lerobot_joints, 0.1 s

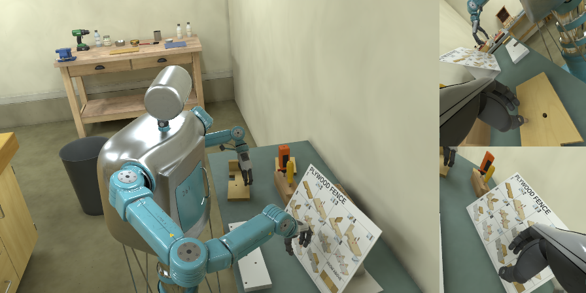R joints 79 32 -82 94 78 -50 -3, 513 -35 160, 2 5 -100, 44 90 5, 40, tips 15 19 124, 21 74 125, 4 75 125. L joints -40 21 53 119 84 -87 -78, 169 435 49, 3 1 -100, -65 76 -1, 20, tips 15 -29 125, 24 -64 125, 7 -64 125. Torso joints 333. Base. Camera 715 -976 1055, -38 80 -47, 92 39 -8
{"right_j1.pos": 79.1, "right_j2.pos": 31.7, "right_j3.pos": -82.0, "right_j4.pos": 94.1, "right_j5.pos": 77.7, "right_j6.pos": -50.1, "right_j7.pos": -3.5, "right_grip.pos": 42, "right_thumb_x.pos": 15.4, "right_thumb_y.pos": 18.9, "right_thumb_z.pos": 124.3, "right_index_x.pos": 20.8, "right_index_y.pos": 73.9, "right_index_z.pos": 124.9, "right_middle_x.pos": 4.0, "right_middle_y.pos": 74.5, "right_middle_z.pos": 125.4, "left_j1.pos": -40.2, "left_j2.pos": 21.3, "left_j3.pos": 53.1, "left_j4.pos": 119.1, "left_j5.pos": 83.6, "left_j6.pos": -86.6, "left_j7.pos": -77.5, "left_grip.pos": 21, "left_thumb_x.pos": 14.6, "left_thumb_y.pos": -29.3, "left_thumb_z.pos": 124.6, "left_index_x.pos": 24.1, "left_index_y.pos": -64.2, "left_index_z.pos": 125.4, "left_middle_x.pos": 6.7, "left_middle_y.pos": -63.9, "left_middle_z.pos": 125.2, "t1.pos": 333.4, "forward.pos": 0.0, "left.pos": 0.0, "turn_left.pos": 0.0}

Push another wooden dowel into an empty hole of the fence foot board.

{"right_j1.pos": 79.0, "right_j2.pos": 31.8, "right_j3.pos": -82.0, "right_j4.pos": 94.1, "right_j5.pos": 77.7, "right_j6.pos": -50.0, "right_j7.pos": -3.5, "right_grip.pos": 42, "right_thumb_x.pos": 15.5, "right_thumb_y.pos": 18.9, "right_thumb_z.pos": 124.3, "right_index_x.pos": 21.0, "right_index_y.pos": 73.7, "right_index_z.pos": 125.8, "right_middle_x.pos": 4.0, "right_middle_y.pos": 73.9, "right_middle_z.pos": 125.5, "left_j1.pos": -40.2, "left_j2.pos": 21.1, "left_j3.pos": 53.1, "left_j4.pos": 118.9, "left_j5.pos": 83.8, "left_j6.pos": -86.6, "left_j7.pos": -77.8, "left_grip.pos": 20, "left_thumb_x.pos": 15.3, "left_thumb_y.pos": -28.7, "left_thumb_z.pos": 124.4, "left_index_x.pos": 24.1, "left_index_y.pos": -63.2, "left_index_z.pos": 125.5, "left_middle_x.pos": 6.6, "left_middle_y.pos": -64.1, "left_middle_z.pos": 125.5, "t1.pos": 333.5, "forward.pos": -0.2, "left.pos": 0.1, "turn_left.pos": 0.0}
